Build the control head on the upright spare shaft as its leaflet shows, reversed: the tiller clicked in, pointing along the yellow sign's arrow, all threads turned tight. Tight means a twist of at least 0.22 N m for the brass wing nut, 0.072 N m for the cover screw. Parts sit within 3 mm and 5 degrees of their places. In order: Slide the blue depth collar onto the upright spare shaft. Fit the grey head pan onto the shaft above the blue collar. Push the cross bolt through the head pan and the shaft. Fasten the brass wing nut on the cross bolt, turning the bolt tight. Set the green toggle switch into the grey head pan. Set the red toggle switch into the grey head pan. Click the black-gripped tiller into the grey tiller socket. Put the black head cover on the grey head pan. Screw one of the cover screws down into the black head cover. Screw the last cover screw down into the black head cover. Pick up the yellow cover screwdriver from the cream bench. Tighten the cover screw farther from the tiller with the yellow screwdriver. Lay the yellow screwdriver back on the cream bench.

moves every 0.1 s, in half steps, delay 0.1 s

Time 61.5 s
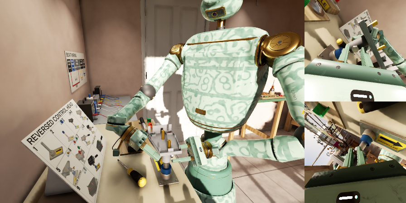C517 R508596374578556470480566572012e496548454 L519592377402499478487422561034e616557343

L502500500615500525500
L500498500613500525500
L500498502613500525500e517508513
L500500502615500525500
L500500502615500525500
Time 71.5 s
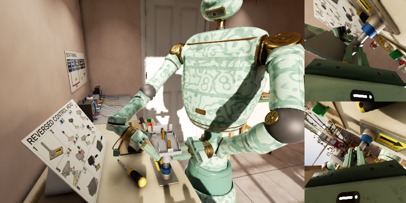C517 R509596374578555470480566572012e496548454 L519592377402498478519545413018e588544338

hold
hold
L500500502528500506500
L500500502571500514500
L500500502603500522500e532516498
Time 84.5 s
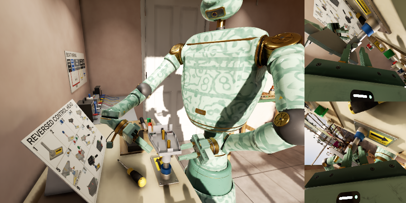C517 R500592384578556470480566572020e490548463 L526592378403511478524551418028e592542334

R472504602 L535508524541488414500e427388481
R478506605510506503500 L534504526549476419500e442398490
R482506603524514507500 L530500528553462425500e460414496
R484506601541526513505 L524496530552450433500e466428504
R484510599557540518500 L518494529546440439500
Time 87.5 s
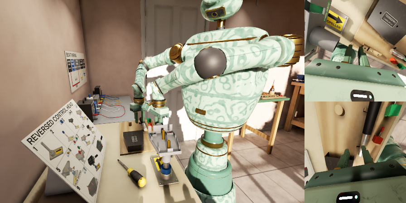C517 R482602475500600501581499559036e489515539 L510590423500600499453501588019e546506367

B500500499
B499500490
B498499474
B497498457
B496498444
B496498438
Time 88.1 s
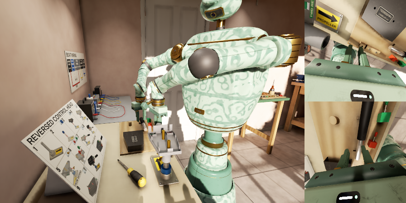C517 R485602483500600502585499553036e496515547 L508590429500600499459500591019e540506371

B496498440
B496498449
B497498464
B499499481
hold
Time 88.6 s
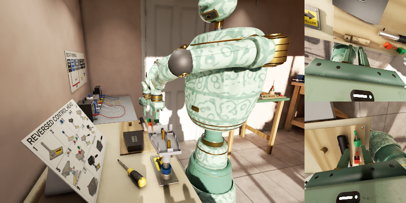C517 R495602506500600501594500535036e518515566 L508590448500600499478501598019e527506385

hold
hold
hold
hold
hold
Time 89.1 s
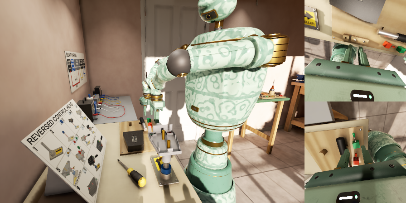C517 R496602507500600501594499534036e519515567 L508590449500600499479501598019e527506385

hold
hold
hold
R502502500 L500502500
R504516500 L500520500
R506530498 L502540500
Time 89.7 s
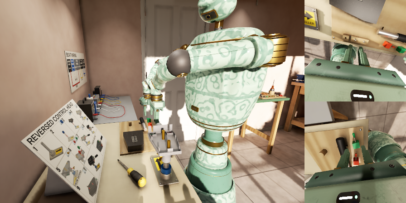C517 R496602507500600501594499534036e519516567 L507590449499600499479501598019e527506385

R504538498 L504550500
R502538498 L502552500e510548505
R504532500 L502550500e514556501
R504526500 L502550500
R500514500 L502544500
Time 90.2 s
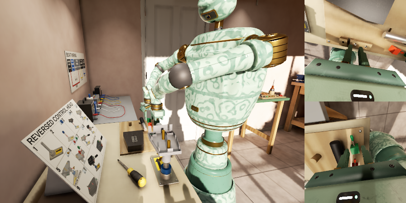C517 R497612507500600501594499534036e520521565 L508604449500600499479501598019e529518387

R500504500 L502536500
L500520500
L500508500
hold
R500500500500500500464
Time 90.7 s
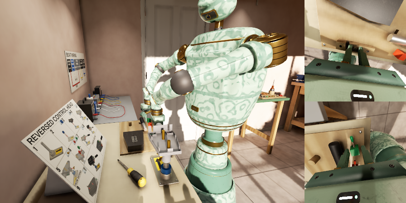C517 R497613507500600501594499534036e520522564 L508610449500600499479500598019e531524388

hold
hold
hold
L500500498500500500481
hold
hold
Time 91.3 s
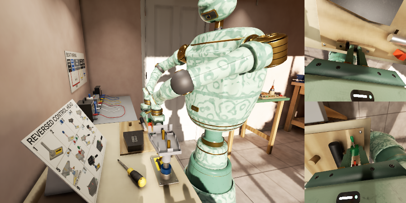C517 R497613507500600501594499534023e520522564 L508610449500600500479500598008e531524388

hold
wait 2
R500472498 L500474500
R500444498 L500446500
R502420496 L504422496
R502406492 L507408490
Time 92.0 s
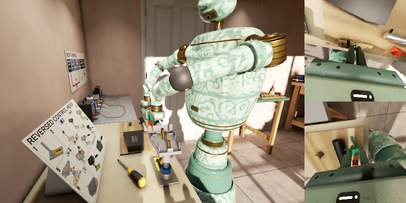C517 R497605507500600501594500534023e520519566 L508603449499600500479500598008e530520387

R501398482 L513402479
R502398470 L520406465
R503404456500502498500 L527420448
R503410444 L536434432
R502418428500502500500 L543454418500498498500
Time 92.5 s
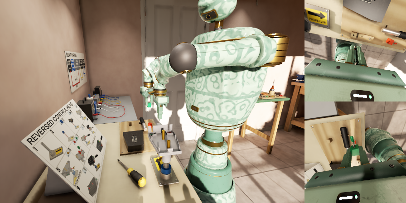C517 R497579499500600501594500533023e518510567 L513579440499600500479500598008e528503375

R503428416500504500500 L546470411502492500500
R504442406500504500500 L546480409508480500500
R504452400500504500500 L544486407514468499500
R504464396500504500500 L540488406522452497500
R506472394500504500500 L536488406528440498500
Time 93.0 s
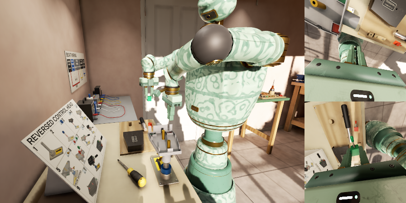C517 R498563475499600501596500530023e500519549 L524572416497600508462492592008e538495348

R507480392498504500500 L532488408530434494500
R507486392498504500500 L530488408531434490500
R505492392498504500500e465504386 L526488407533434486500
R505496392498506500500e477506386 L524490405535434482500
R507500392e487504391 L520490405535436478500
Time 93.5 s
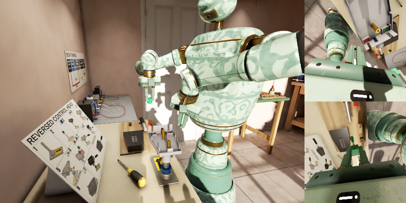C517 R499559446500600501597500526023e485519518 L532569390492594534416476548008e574499317

R507500392498504500500e497502394 L518490405534440476500
R505502392e506508394 L514492405534442474500
R505504392498504502500 L510494402534446474500
R505508392 L502498402527458478500
R504512394 L494504407521472481500
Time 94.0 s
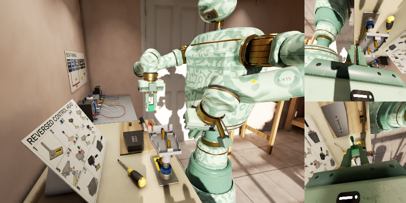C517 R500560417499600501597501522023e485519488 L536567364487581558401491490008e607500311

R504524404496500500500e537526416 L482512429513484489500
R503534420e540536432 L477516454504492494500
R501538454e530534462 L483512479
R501536484e519530489
R500522498
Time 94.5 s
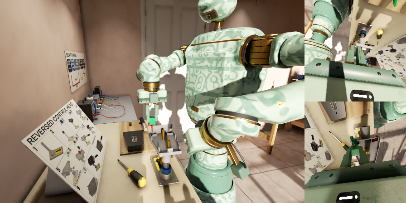C517 R501567397499600501597501522023e494524467 L532570350486577563402500479008e607501311

hold
hold
hold
hold
hold
hold
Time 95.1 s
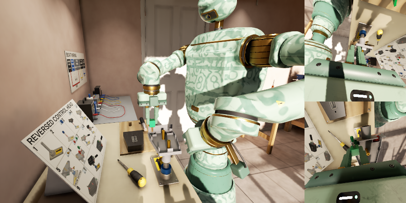C517 R501569397499600500597501522023e495526467 L532570350486577562402499479008e607501311

hold
R504508504498506498500
R507518508498510498500
R506526506
R502530504
R500530502
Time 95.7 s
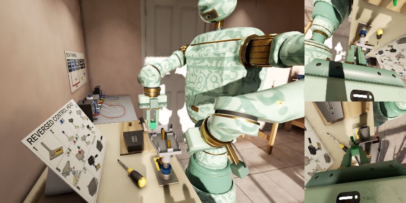C517 R502572398500600499598500518023e495529469 L532570350486577562402499479008e607501311

R500526502
R500524502
R500522500
hold
hold
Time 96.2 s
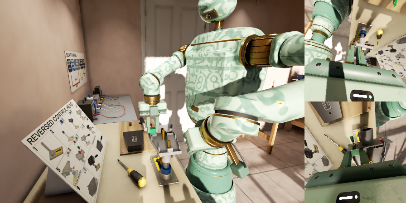C517 R502580398500600499598500518023e497534470 L532570350486577562402499479008e607501311

R500502502498500500510
R500502502500500500508
hold
hold
R502494500
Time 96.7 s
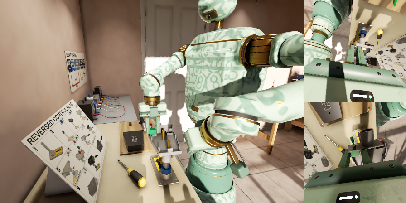C517 R502580398500600499598500518031e497534470 L532570350486577562402499479008e607501311

R502472500
R500450502
R499436514e477466509
R500436532
R498448560
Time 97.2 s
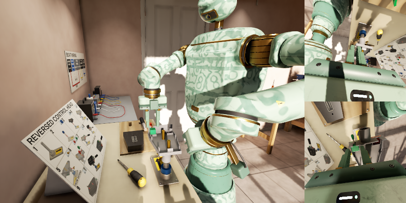C517 R502571399499600499598501518031e494529470 L532570350486577563402499479008e607501311

R497464588500502500500 L500498502
R496482604
R497494610502502498503e480500603
R497504610
R497512610
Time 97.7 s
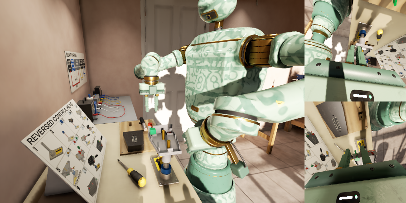C517 R501563421499600498599501517034e486523491 L532570350486577563402499479008e607501311

R497516610502502500500
R495518610e517510609
R497522608502502500500e529518610
R497530608504502500503
R496536604
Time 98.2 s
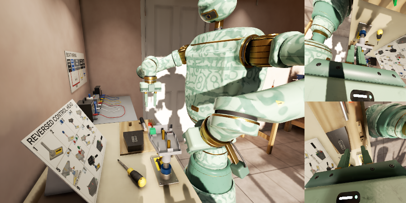C517 R500567450499600499599501515034e489526521 L532570350486577563402499479008e607501311

R496544602502502498500
R498554594502502500500
R499564588502502500500
R497576574
R496586560
